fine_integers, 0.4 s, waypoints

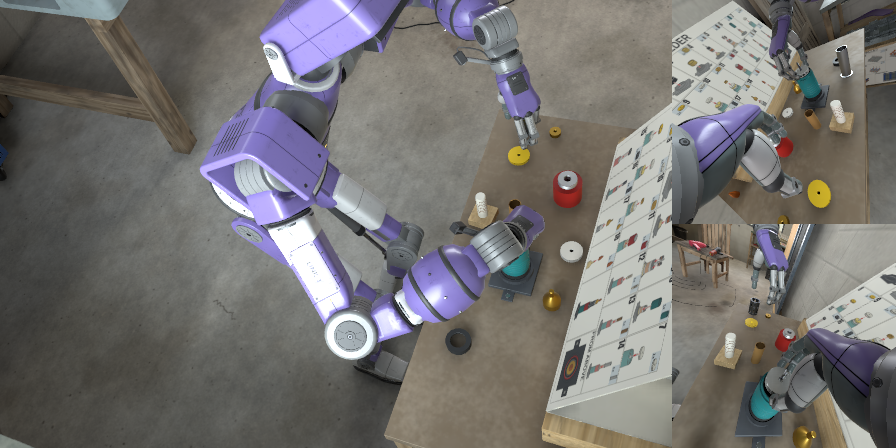R 435 -53 131, -17 10 -98, 34 94 3, 41, tips 15 18 124, 25 74 126, 6 73 125, -10 43 55. L 377 201 148, 0 1 -100, -66 75 1, 69, tips 15 -5 124, 23 -91 125, 6 -89 125, -10 -40 66. Base. Camera 709 -817 1527, -38 42 -82, 91 35 -23
43490,-5257,13128,-5050,-29090,-956,4061,1496,1800,12432,2455,7396,12564,633,7327,12486,-1009,4306,5529,37732,20087,14827,11134,-29375,-88,6939,1510,-536,12432,2334,-9096,12529,606,-8852,12546,-998,-4042,6595,0,0,0

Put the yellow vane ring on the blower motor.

43788,-6453,16287,-5459,-29116,-941,5849,1496,1000,12432,2359,8387,12566,633,8322,12490,-1009,4206,6029,36990,22063,7641,9057,-30070,-81,6049,1513,-1018,12448,2334,-8696,12529,608,-8322,12531,-998,-4042,6684,-10,17,0
